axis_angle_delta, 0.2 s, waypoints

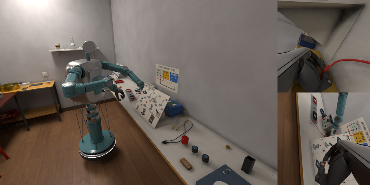R 476 -230 204, 33 -10 -94, 29 96 0, 8, tips 17 30 107, 18 63 108, 6 44 74. L 668 160 35, 28 20 -94, -59 81 0, 0, tips 19 -34 106, 19 -54 108, 7 -43 64. Base. Camera 848 -1283 698, -19 91 -36, 98 19 -4

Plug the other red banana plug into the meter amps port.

right position: 0.1 0.0 0.0; gripper: 0.8; thumb: 0.0 0.0 -0.1; index: 0.0 0.0 0.0; middle: 0.0 0.0 -0.1
left position: 0.6 0.8 0.3; rotation: 0.43 -0.71 0.57 0.5; thumb: 0.0 -1.7 -0.9; index: 0.3 1.7 -1.3; middle: 0.0 0.0 -0.1
base: 0.0 0.0 0.0
